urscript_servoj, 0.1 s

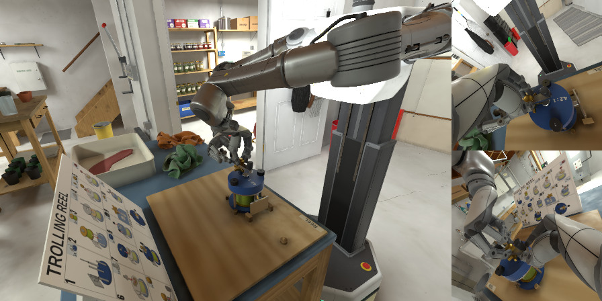R joints 49 57 -77 113 131 5 10, 549 -40 147, -20 92 -34, 98 22 0, 3, tips 16 36 134, 17 63 135, 7 48 68, -11 46 60. L joints 82 31 -84 87 125 -79 -96, 542 14 167, -1 0 -100, 94 35 0, 15, tips 16 -35 134, 26 -65 135, 7 -68 136, -11 -45 64. Torso joints 806. Base. Camera 852 558 498, -39 -82 -43, -89 45 -4
servoj([0.8597, 0.9989, -1.3489, 1.9708, 2.2932, 0.0924, 0.1719]) # right
rq_move(246) # right
set_thumb([0.016, 0.036, 0.134]) # right
set_index([0.017, 0.063, 0.135]) # right
set_middle([0.007, 0.048, 0.068]) # right
set_ring([-0.011, 0.046, 0.060]) # right
servoj([1.4327, 0.5450, -1.4579, 1.5149, 2.1845, -1.3824, -1.6736]) # left
rq_move(218) # left
set_thumb([0.016, -0.035, 0.134]) # left
set_index([0.026, -0.065, 0.135]) # left
set_middle([0.007, -0.068, 0.136]) # left
set_ring([-0.011, -0.045, 0.064]) # left
set_torso([0.806])
set_base([0.000, 0.000, 0.0000])

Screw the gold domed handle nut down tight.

servoj([0.8592, 0.9989, -1.3477, 1.9716, 2.2927, 0.0900, 0.1723]) # right
rq_move(255) # right
set_thumb([0.017, 0.066, 0.121]) # right
set_index([0.023, 0.033, 0.120]) # right
set_middle([0.007, 0.048, 0.067]) # right
servoj([1.4349, 0.5379, -1.4558, 1.5074, 2.1848, -1.3963, -1.6853]) # left
rq_move(254) # left
set_thumb([0.019, -0.063, 0.122]) # left
set_index([0.023, -0.052, 0.131]) # left
set_middle([0.006, -0.051, 0.127]) # left
set_ring([-0.011, -0.046, 0.061]) # left
set_base([0.000, 0.000, -0.0003])
